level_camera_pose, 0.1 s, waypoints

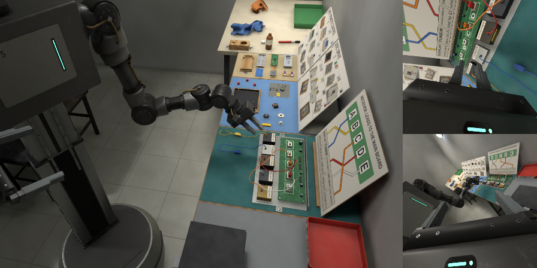R -331 420 413, 63 26 73, 62 39 -68, 110. L 187 845 935, 68 71 -15, -71 70 8, 27. Base. Camera 1779, -3 68 74, 100 5 0
R417605353563526573562539432110 L547711484568571485429570508027 B500500500

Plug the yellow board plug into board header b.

L542711491572568484455563564027 B500500499
